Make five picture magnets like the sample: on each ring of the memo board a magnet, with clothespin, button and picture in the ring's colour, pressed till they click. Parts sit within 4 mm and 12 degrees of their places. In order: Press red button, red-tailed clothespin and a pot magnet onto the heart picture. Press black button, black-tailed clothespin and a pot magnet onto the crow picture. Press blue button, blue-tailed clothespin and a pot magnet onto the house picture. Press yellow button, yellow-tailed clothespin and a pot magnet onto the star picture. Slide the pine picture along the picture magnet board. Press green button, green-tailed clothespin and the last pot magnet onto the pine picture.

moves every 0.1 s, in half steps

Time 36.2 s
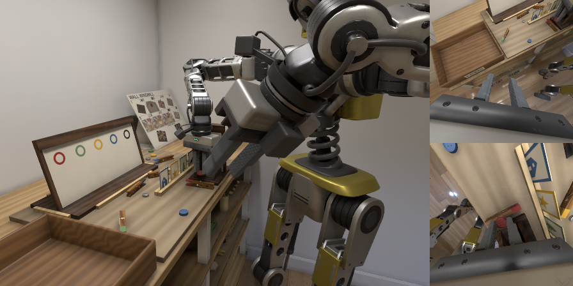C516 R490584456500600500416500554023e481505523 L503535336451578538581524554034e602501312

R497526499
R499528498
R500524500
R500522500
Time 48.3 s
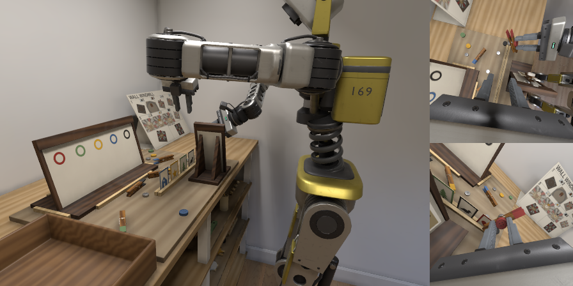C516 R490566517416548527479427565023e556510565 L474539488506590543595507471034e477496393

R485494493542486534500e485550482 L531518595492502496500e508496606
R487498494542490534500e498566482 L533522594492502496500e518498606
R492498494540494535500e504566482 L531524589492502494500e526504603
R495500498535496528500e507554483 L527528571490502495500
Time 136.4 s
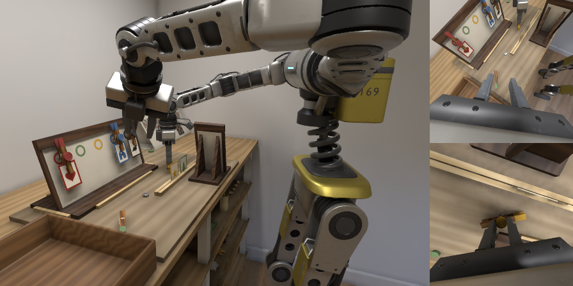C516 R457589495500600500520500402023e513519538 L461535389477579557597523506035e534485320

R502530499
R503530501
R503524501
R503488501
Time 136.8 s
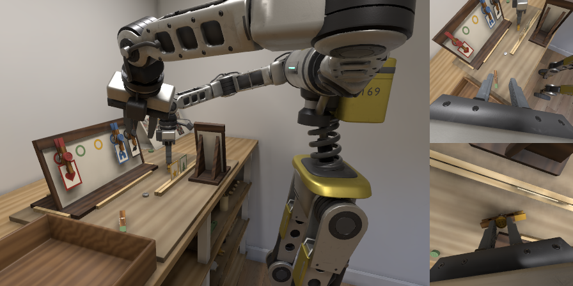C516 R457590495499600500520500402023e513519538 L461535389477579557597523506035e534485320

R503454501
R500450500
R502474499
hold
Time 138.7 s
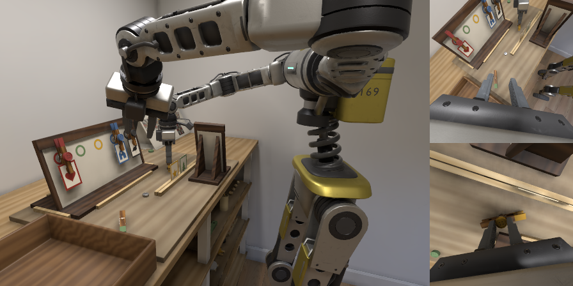C516 R457590495500600500520500402034e512519538 L460535389478579557597520511035e534485320

R500482500 L499494522515452463500e487498507
R499462503 L498504537518444455500e481490511
R500458506496490506500 L498514556519440453500e469486520
R501464510491480510500 L499526570519438451500e460490525
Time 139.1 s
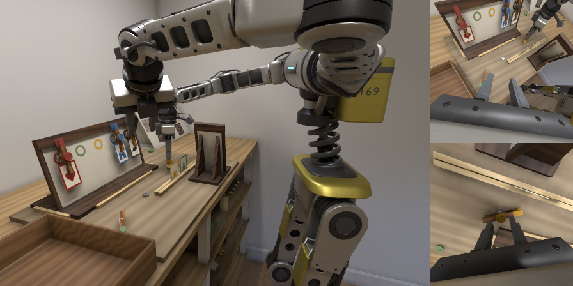C516 R457583495498600499523499403034e513516541 L460535397479578558586487549035e530484323

R505460521489476512500 L498536585519438451500
R507450532489474517500 L497540594518438454500
R511446543489474517500 L498544596516442454500e436488554
R515444548489474517500 L499544598516444456500
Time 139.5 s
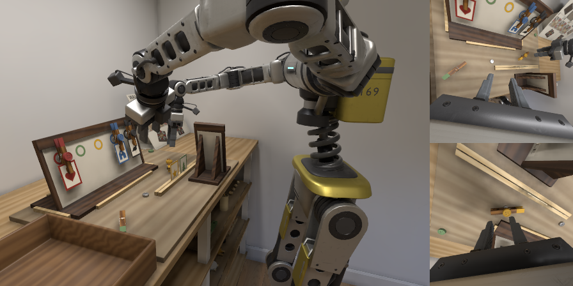C516 R459573502488599490541495409034e522512551 L460544416480578559547455576035e517481333

R515444550491476516500 L498546596517446458500e437496567
R515444550492478513500 L498548596515448459500e437500575
R516446552492480513500 L496548597513450459500
R517448553493480515500 L496548597514450461500
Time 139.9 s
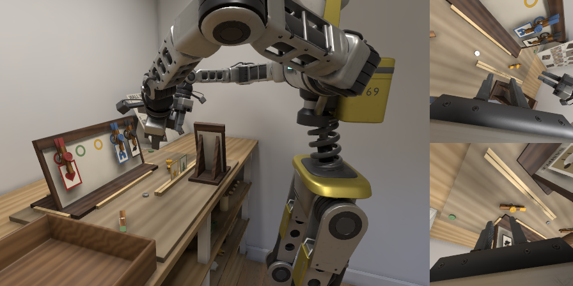C516 R462562511480596482555495416034e535508562 L460553435482578560505440580035e504480349

R517448553495480515500 L496548597514450461500
R517446553495480515500 L497550594514450461500
R515446554495480517500 L495550593513450459500e467506611
R516448556496478518500 L495550595513448457500
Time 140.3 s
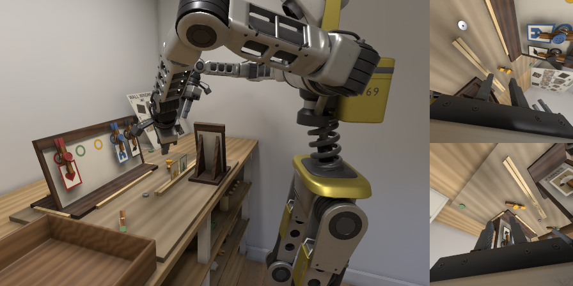C516 R466549524471592473568500427034e548504568 L459565458483577561453439564035e495481372

R517450553497478520500 L495550595513446457500
R517450553495476523500 L495550593514444455500e488546591
R515454548496474525500 L495548589515442452500e493558577
R510462541496474525500 L497546582514440450500e497564571
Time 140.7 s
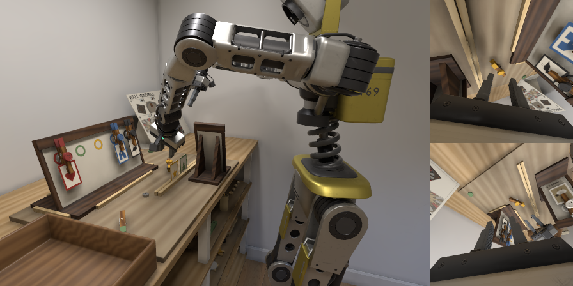C516 R470539536462585464579511440034e560501571 L458576479484577562415458531035e492490393

R506476530498478524500 L494542568514438449500e504558558
R503488516497482522500 L493534553514438449500e505550545
L495524534513448457500e506534530
R500500500501496504500 L498516520510460467500e505520520
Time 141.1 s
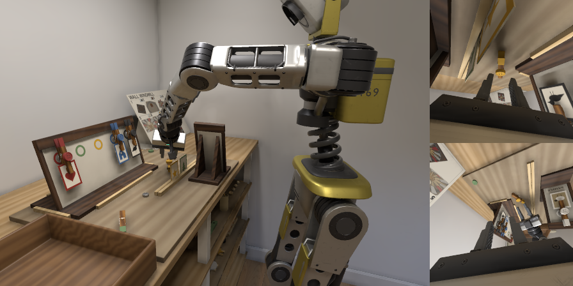C516 R471535540455578458584522451034e567500572 L458584491486577563401491488035e493501403

L498508507504478482500e503506514
R500502500500500500500
hold
L500502500
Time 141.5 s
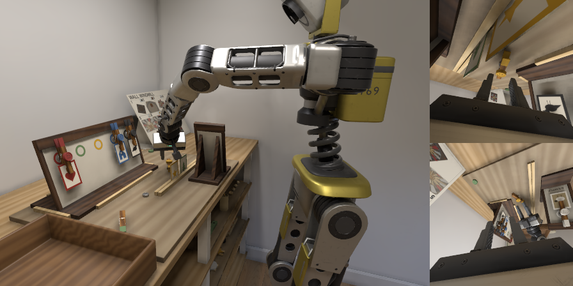C516 R470535540455578458584523451034e567500572 L458585492486577563402500478035e493502405

L498502501
R500498500 L499510509
L498518518e505532509
L498522520
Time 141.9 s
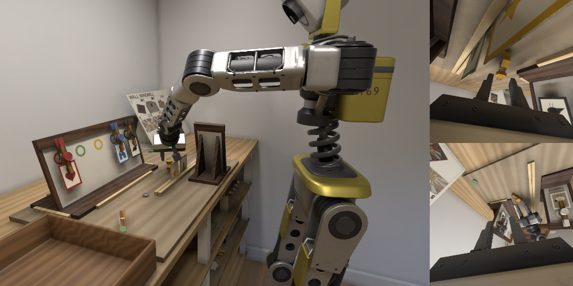C516 R471535540454578458584523451034e567500572 L457587494486577563402499478035e494505406

L497518516
L498512511
L498508507
hold
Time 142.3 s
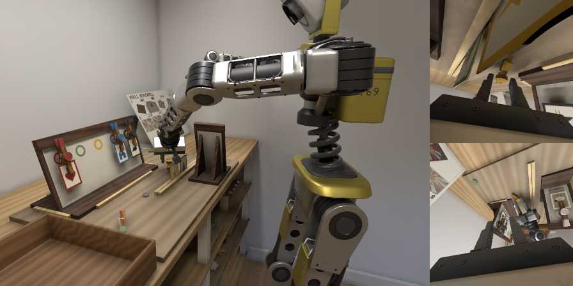C516 R470535540455578458584523451034e567500572 L457590497486577563402500478035e495510409

hold
L500500500
hold
R499502498499498498500 L500500500502500499465
R497508486504494494500
R494512472507492489500 L499498498500500500500
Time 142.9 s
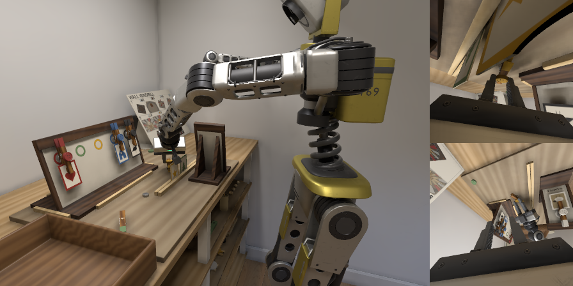C516 R470536539457580458586521453034e565500572 L457590497486576563402500478024e495511408

R492516460508490487500 L500486500
R492518454510486486500 L500472500499502503500
R491520444510486486500 L500470494493514511500
R488520436509486484500 L504474486486528520500
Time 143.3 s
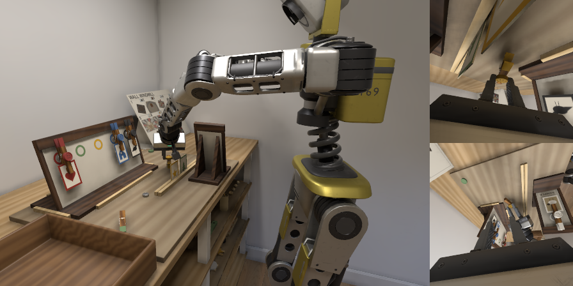C516 R468540529469586460591515462034e554502570 L457585496486577562402496483024e494506408

R487520434509484484500e433504479 L508472474479540531500
R487520434508484487500e434498476 L509470461473550539500
R491520433508484487500 L511466454472554542500e496438478
R496522434505484485500 L514466450470554540500e498444471
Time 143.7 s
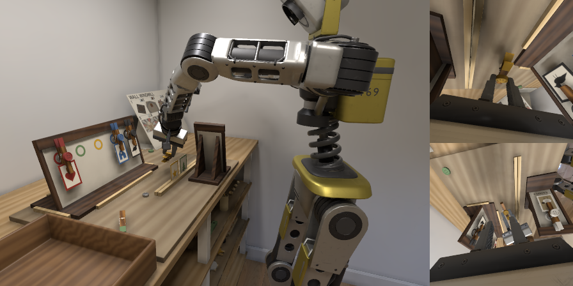C516 R466544514484591463596506474034e540503565 L459579488484584553407470520024e493494405

R500522434505482485500 L512464451470552540500e499450468
R505524435505480485500 L512468449472552542500e500456464
R520522438505478483500 L512468449472554542500e500464458
R534520441503478484500 L512470451470552542500e499476456
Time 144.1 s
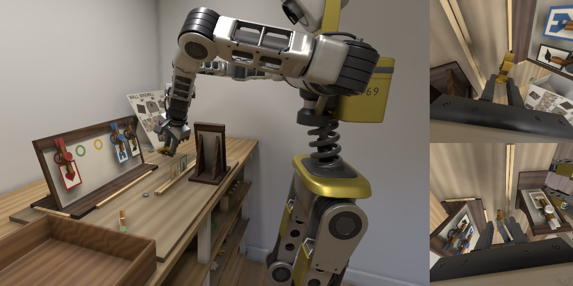C516 R466548502498594465599497487034e528504558 L461572479477587543431454556024e493484397

R530516447508486487500 L511472454470552542500e503472465
R516510450514494491500 L513474457470550542500e507464478
R497504450521506495500 L512482462469546543500e507472485
R486498450523516498500 L514490467469544545500e507480495
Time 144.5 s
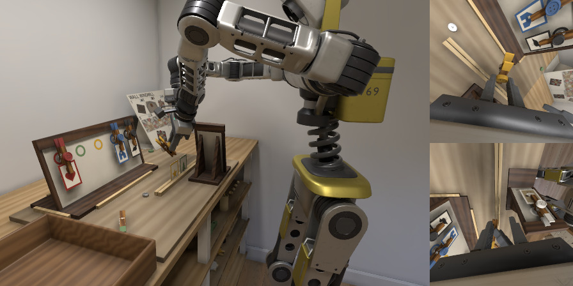C516 R471552489509596475599488493034e520504551 L464566468461586534480456588024e494478391

R486492443512522504500 L516496479469540545500
R493486437498524511500 L519500489467534545500
R497486437488522515500 L520504495465530546500e501508540
R496488442485520512500 L519508500467528545500e498522541
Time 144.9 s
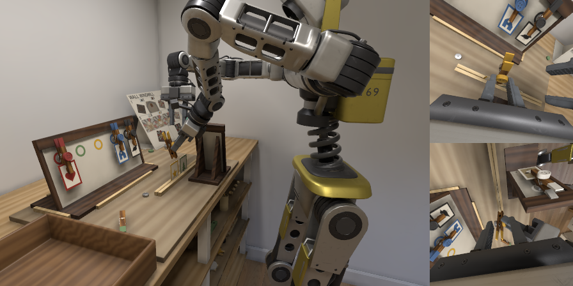C516 R469549476499597476597495476034e514503545 L468566465442576527517479596024e495476396

R497490448484516510500 L513508500473524539500e497530533
R497496455486510507500 L507506502479518531500e493534517
R497516467491504505500 L504504501489510517500
R496536478496502501500 L502502499
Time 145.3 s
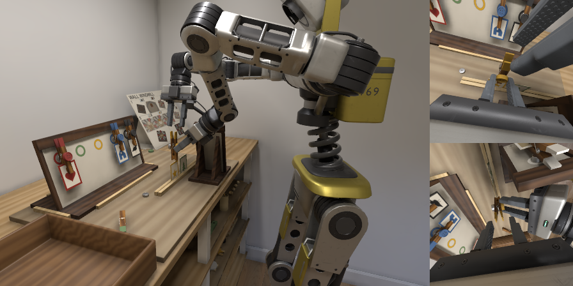C516 R468549466492594467595498468034e513504543 L470567465429566525533499595024e494482401

R497540486
R497528491
R499514496
hold
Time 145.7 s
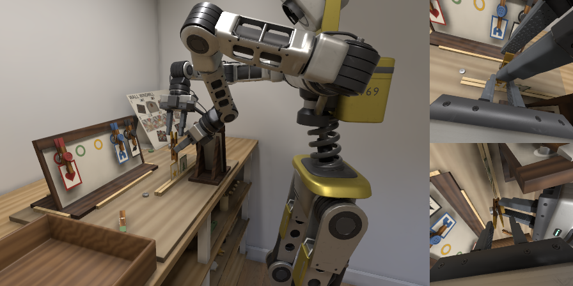C516 R468555464492594467595497468034e513508542 L470568465429566525533499594024e494482401

hold
R500500500500500500475
hold
hold
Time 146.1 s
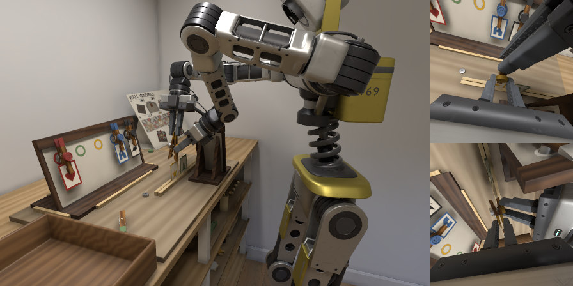C516 R468555464492594467595497468011e513508542 L470568465429566525533499594024e494482401

R500500500500500500497
hold
hold
R500502500
R500506500497500497500 L500504500497498499500
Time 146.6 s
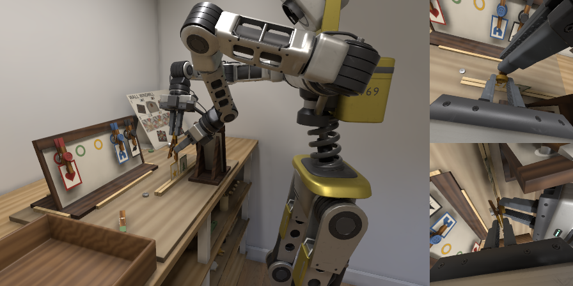C516 R467555464491594467595498468010e513507542 L470568465429566525533499594024e494482401

R498512501495498493500 L502510499496498495500
R498516501 L502514499
R500518500 L500516500
R502524499 L500522500500500500500e492532496
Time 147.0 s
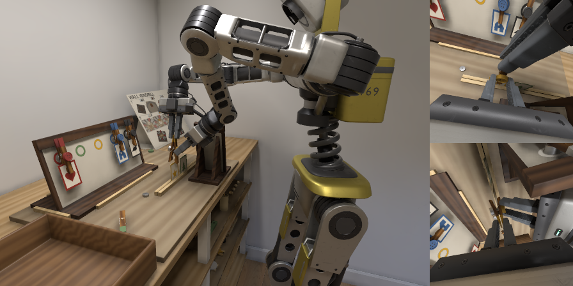C516 R467558464494594465595494469010e513509542 L470571465431568523532500595024e494483401

R502528499 L500526500e490546491
R500528500 L500526500e493538492
R500524500 L498522501
R500514500 L498514501
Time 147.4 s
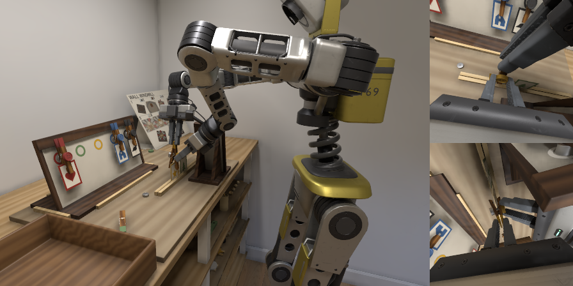C516 R467564464494594465595494469010e513512542 L470576465431568523532500595024e493491400

R500510500 L500508500
hold
hold
hold
R500500500500500500524
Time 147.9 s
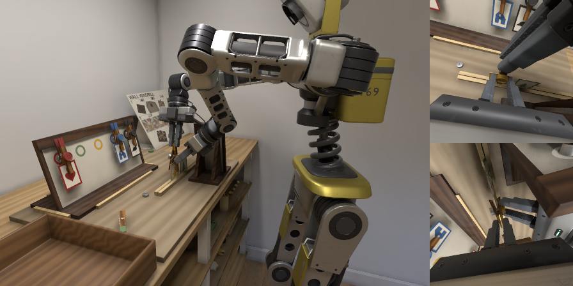C516 R467565464494594465595494469010e513513542 L470577465431568523532500595024e493492400

hold
hold
hold
R501488502 L500496500
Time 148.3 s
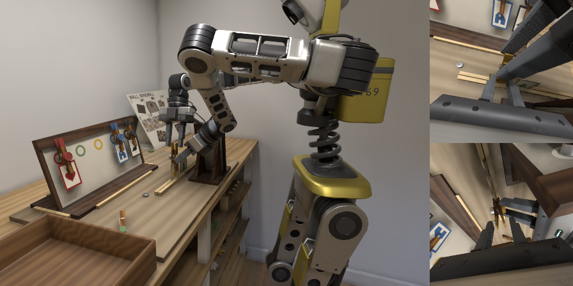C516 R467565464494594465595494469034e513513542 L470577465431568523532500595024e493492400

R503468508 L500490500
R503440514 L498478501
R502416516 L498464501
R502418525499502503500 L490458497499500498500e504462488
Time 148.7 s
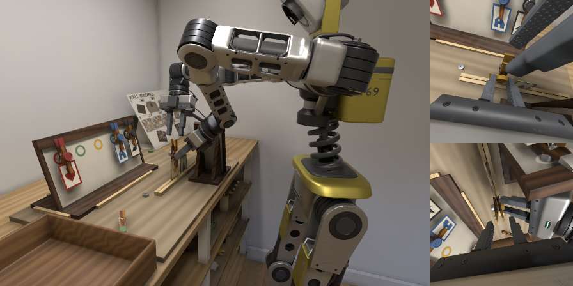C516 R468553467494594465595495469034e514508544 L470572465431568523532500595024e493489399

R502442535496506508500 L476458492498500494500
R502464552496506512500 L455464486497500491500
R501472574495506515500 L429470480497500491500
R502476590494506513500 L413476476497500491500e503476467
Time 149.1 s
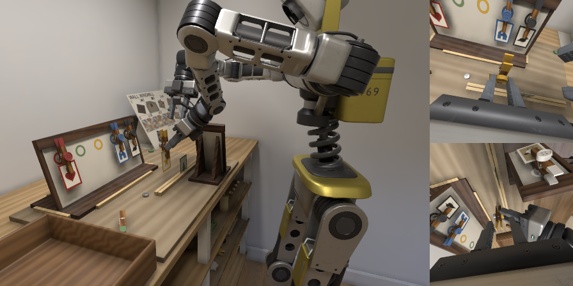C516 R468543478485592463594501465034e522504553 L461564462435572522532500595024e493481393

R504482596495506510500 L406482474497500491500
R504484596497504510500 L406484474497500492500e496510472
R504484594497504510500 L406488474497500492500e494522477
R502486595497504510500 L404492475497500492500
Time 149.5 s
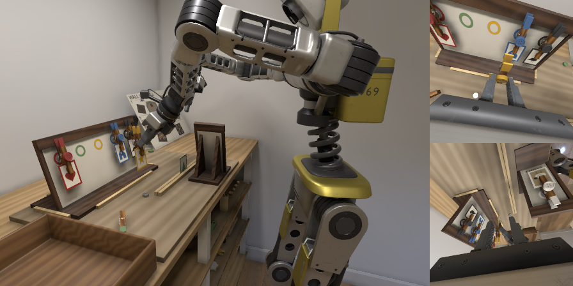C516 R469540496477589461592507462034e538504564 L443561457439577520532500595024e493481387

R502486597495504510500 L403494479497500492500
R502488597495506510500 L414496486497500492500
R504488596497506510500 L430502495497500491500
R504490596497506510500 L453504500
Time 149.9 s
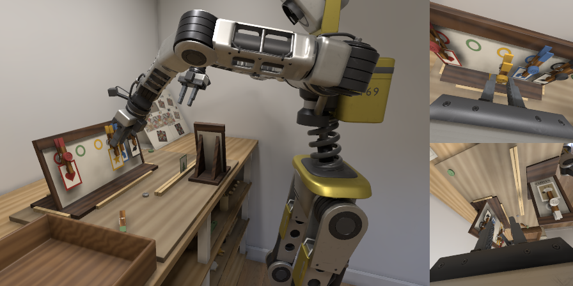C516 R470536520468585459590513458034e553502569 L422561453445582518531500595024e492489389

R502490597496506512500 L478502499
R503494586494506513500
R500498566493506515500 L500498500500500500500
R499502540496506512500 L500500500
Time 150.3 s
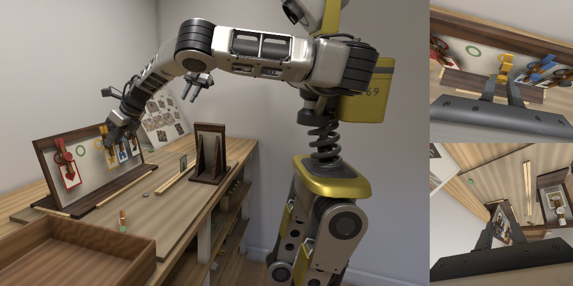C516 R470535538458580457586520453034e564501572 L419561453446582518531500595024e492491391

R498502518
hold
R499500498500500500500
hold
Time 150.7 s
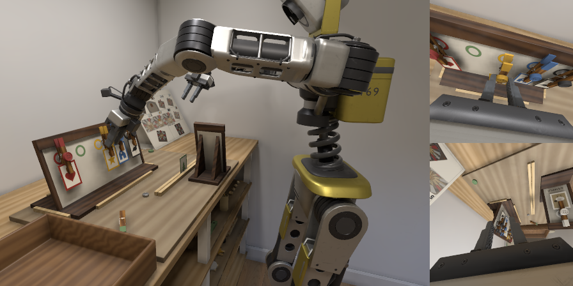C516 R470535540455578457585522452034e566500572 L419561453446582518531500595024e492491391

L498500501497502499509
L492500501495502498500
L486502503494500496500
L485504505496500495509
